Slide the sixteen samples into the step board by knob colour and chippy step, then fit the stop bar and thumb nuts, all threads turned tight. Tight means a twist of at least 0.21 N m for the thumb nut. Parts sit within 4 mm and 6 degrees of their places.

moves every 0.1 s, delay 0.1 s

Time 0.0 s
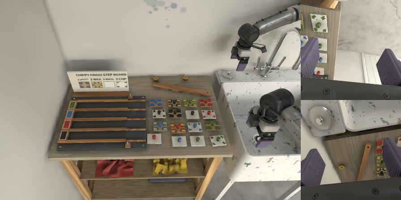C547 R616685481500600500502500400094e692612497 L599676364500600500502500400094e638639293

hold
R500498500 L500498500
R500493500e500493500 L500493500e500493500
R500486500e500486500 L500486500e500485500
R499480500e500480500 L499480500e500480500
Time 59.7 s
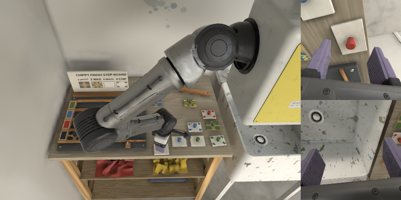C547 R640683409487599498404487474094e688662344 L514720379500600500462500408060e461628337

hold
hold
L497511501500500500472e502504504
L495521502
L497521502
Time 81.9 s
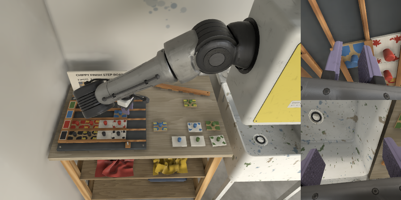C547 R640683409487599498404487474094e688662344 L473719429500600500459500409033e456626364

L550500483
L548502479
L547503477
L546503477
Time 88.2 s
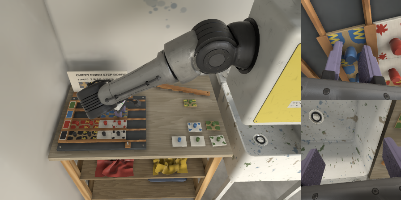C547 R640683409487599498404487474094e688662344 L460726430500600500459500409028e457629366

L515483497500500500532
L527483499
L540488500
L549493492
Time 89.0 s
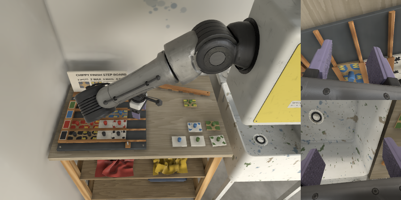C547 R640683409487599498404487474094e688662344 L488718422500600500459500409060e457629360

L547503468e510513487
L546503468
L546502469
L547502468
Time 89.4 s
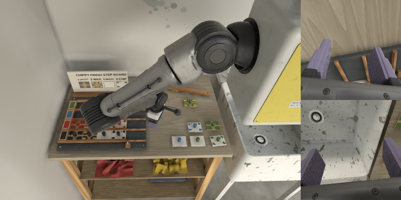C547 R640683409487599498404487474094e688662344 L509719409500600500459500409060e461634354

L546502469
L541502472
L535502476e518515488
L525501483
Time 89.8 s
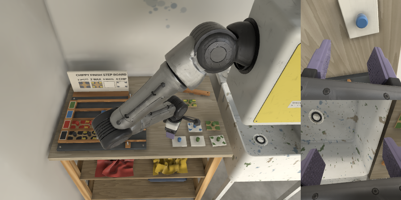C547 R640683409487599498404487474094e688662344 L528720395500600500459500409060e470643346

L515500490
L506500495
hold
hold
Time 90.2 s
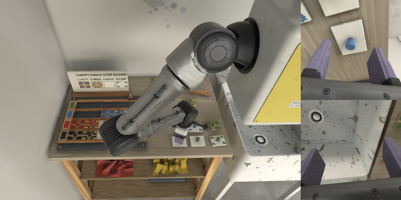C547 R640683409487599498404487474094e688662344 L536720390500600500459500409060e475646343

hold
L497511501500500500472
L495520502
L496520502
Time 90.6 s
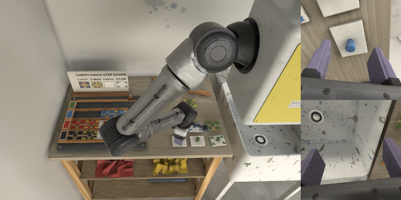C547 R640683409487599498404487474094e688662344 L535723390500600500459500409060e475646343

L499516501
L500509500
hold
hold
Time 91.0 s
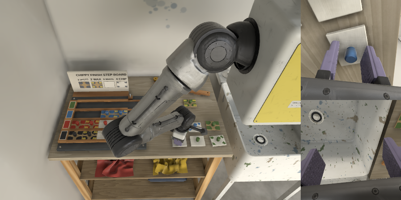C547 R640683409487599498404487474094e688662344 L535729390500600500459500409033e477648344

L500500500500500500468
L500500500
hold
hold
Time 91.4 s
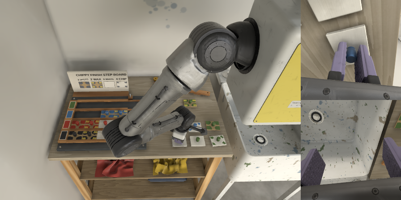C547 R640683409487599498404487474094e688662344 L534729390500600500459500409017e477648344

hold
hold
L500489500
L499478501
L493474505e486489505
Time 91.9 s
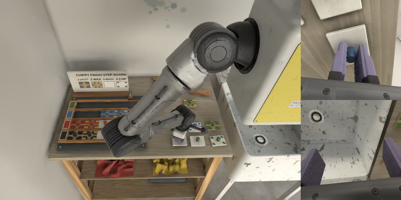C547 R640683409487599498404487474094e688662344 L534725391500600500459500409016e476648344

L487476511
L476485520
L467496527
L460500532
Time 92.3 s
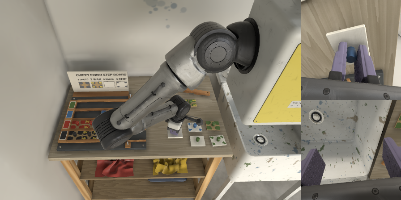C547 R640683409487599498404487474094e688662344 L527717397500600500459500409016e470642347

L457500535
L456500536
L456500535
L456502535e489487520
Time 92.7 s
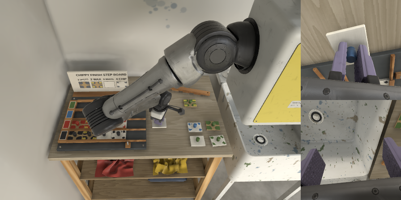C547 R640683409487599498404487474094e688662344 L508718412500600500459500409016e462636354

L457503535
L462505531
L468508526
L478508518
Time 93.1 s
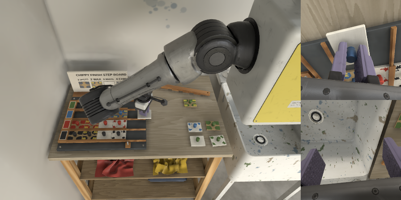C547 R639683409487599498404487474094e688662344 L490719426500600500459500409016e459632362

L487505511
L494502504
hold
hold
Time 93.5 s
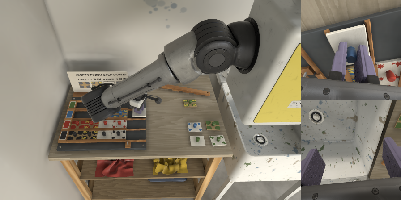C547 R640683409487599498404487474094e688662344 L485721430500600500459500409016e460633365

hold
L498507500
L494513499
L487511499
L478505499
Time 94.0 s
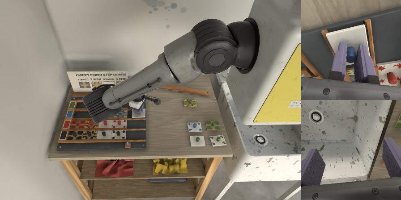C547 R640683409487599498404487474094e688662344 L484724430500600500459500409016e461634365

L468501500
L464501499
L464501499
L467501499
